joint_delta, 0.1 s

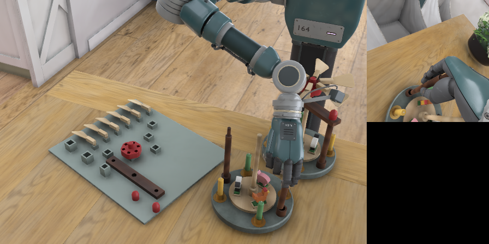R joints 101 22 -111 103 -124 58 -100, 564 64 139, 2 2 -100, 96 28 3, 7, tips 15 34 124, 23 56 125, 6 57 125, -10 43 56, -22 42 51. Torso joints 639. Base. Camera 1322 143 869, -72 -32 -62, -40 92 0

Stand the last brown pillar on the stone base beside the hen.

R492514506500505480498493t500507498i499497499m500496498r500500500l501500500 B500500500
